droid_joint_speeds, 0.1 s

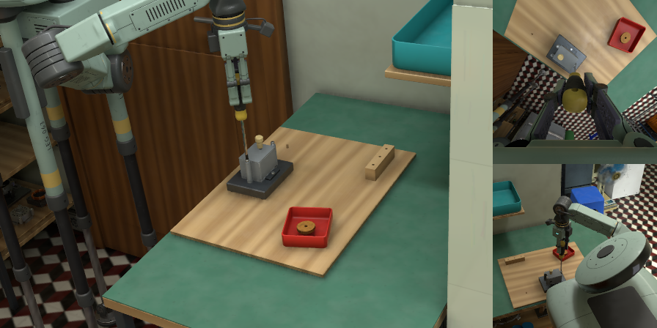R joints 68 117 -66 106 -57 103 11, 628 -40 258, 1 0 -100, 60 -80 1, 31. Torso joints 610. Base. Camera 1503 -1283 1008, -49 70 -52, 85 52 -11

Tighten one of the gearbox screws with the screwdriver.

[0.09, 0.09, -0.05, 0.00, 0.08, -0.11, 0.84, 1.00, -0.001, 0.000, 0.000, 0.00]
